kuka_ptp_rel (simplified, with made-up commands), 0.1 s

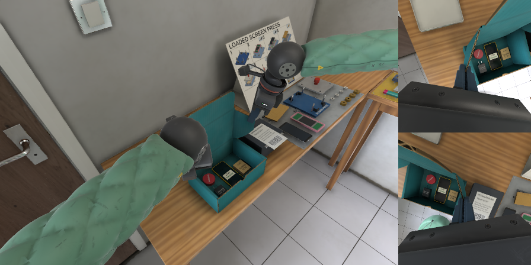R joints 121 36 -114 94 -71 65 10, 872 -120 185, 26 20 -95, 68 -74 3, 2. L joints 125 40 -117 107 -83 63 43, 813 137 166, 37 -12 -92, -35 -94 -2, 2. Torso joints 459. Base. Camera 462 251 639, 67 -30 -68, -48 -87 -9

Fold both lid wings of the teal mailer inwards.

R: PTP_REL {A1 0.69, A2 -0.25, A3 -0.76, A4 1.04, A5 -1.45, A6 -0.76, A7 5.18}
R: GRIP(3.8)
L: PTP_REL {A1 0.43, A2 -0.89, A3 -0.53, A4 0.61, A5 -1.78, A6 0.34, A7 5.84}
L: GRIP(3.9)
